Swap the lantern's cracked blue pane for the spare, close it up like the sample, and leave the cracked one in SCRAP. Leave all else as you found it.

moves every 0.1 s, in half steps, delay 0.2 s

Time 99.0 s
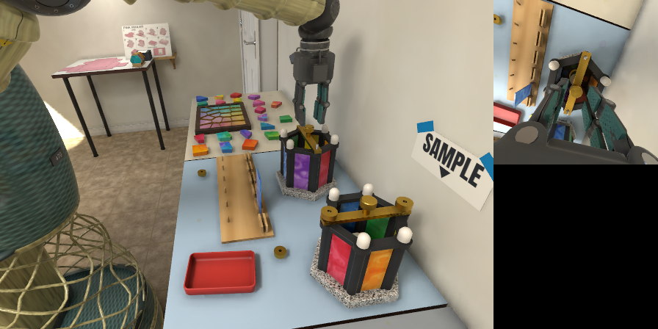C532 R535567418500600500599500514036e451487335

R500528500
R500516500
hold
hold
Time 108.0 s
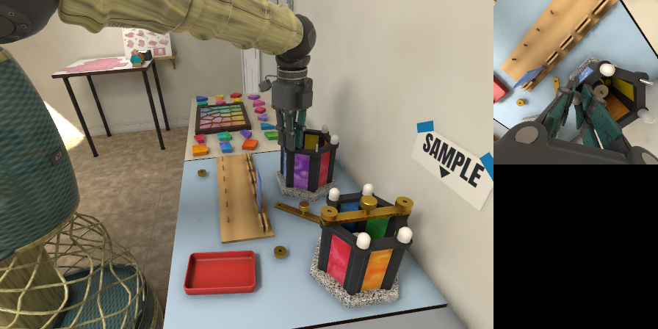C532 R522577407500600500579500561013e449491317

R499476498500504500500
R498468479500524500500
R497472458500546500500
R498498438500556500500e473484461
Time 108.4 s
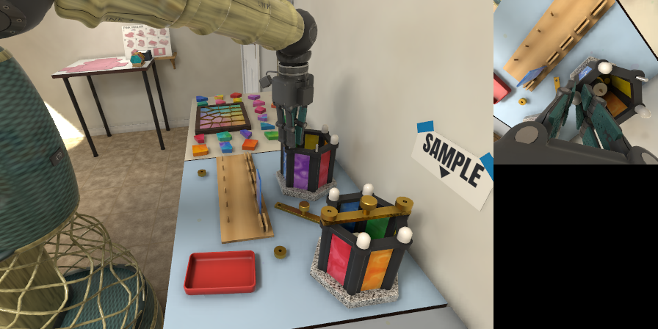C532 R522573406500600500584500554013e447488316

R499528425500562500500e479496455
R498554423500580500500e480496463
R498566427500596500500e483492475
R497574430497604499500e487492484
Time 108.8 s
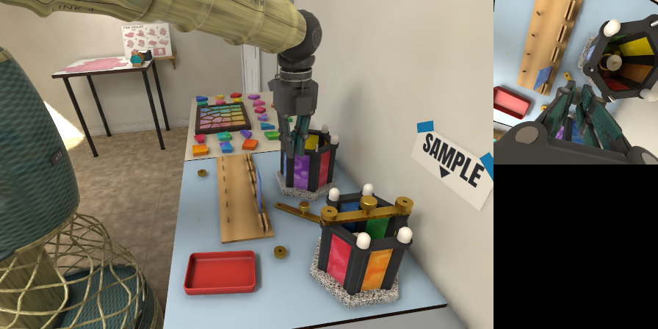C532 R522578391500600501600500507013e442486307

R497578432497604499500
R496576439500596500500
R499566451500584500500e498496505
R499566461498560501500e507506506
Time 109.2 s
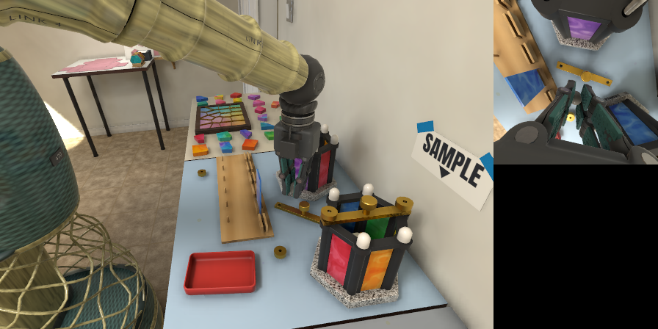C532 R521595376500600501577500437013e440484305

R498570470497536499500e514516503
R499560483499518498500e515516505
R500542494500508500500e513514505
R498526501
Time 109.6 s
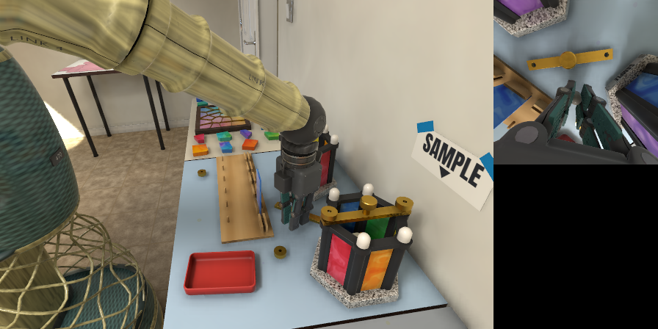C532 R521610369500600500553500415013e442487306

R499518503
R498510501
hold
hold
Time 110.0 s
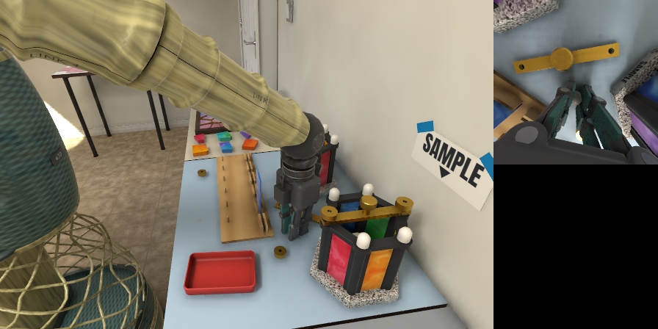C532 R521614369500600500552500415013e444489307

hold
hold
R501500502
R501498502500500500523
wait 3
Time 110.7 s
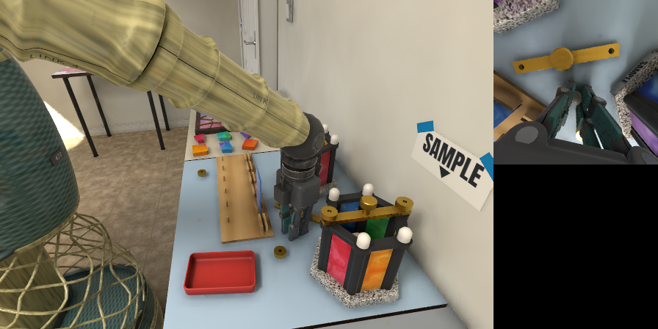C532 R521614369500600500552500415027e444489307

hold
hold
R498480501
R501460502
R503442507500502500500
